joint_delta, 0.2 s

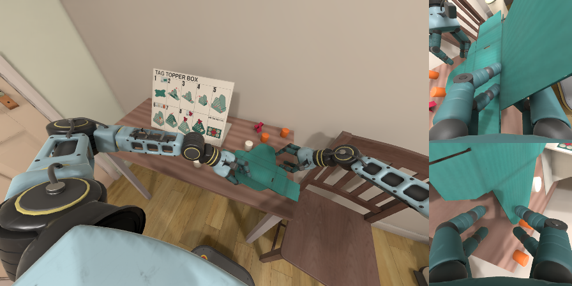R joints 80 35 -103 74 -52 37 132, 590 -58 55, 20 69 -70, 38 60 70, 40, tips 19 -28 131, 19 28 131, -19 28 131, -19 -28 131. L joints 60 68 -83 130 78 -30 42, 403 61 105, 27 -74 -62, -89 5 -45, 0, tips 19 7 130, 19 -4 130, -19 -6 131, -19 6 130. Torso joints 670. Base. Head 27 48. Camera 123 37 569, 59 31 -74, 46 -89 0

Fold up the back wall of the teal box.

R442438566405559569382501t500500499i500500500m500500500r500500500 L500500500500500501499500t500482491i500529480m500529480r500472481
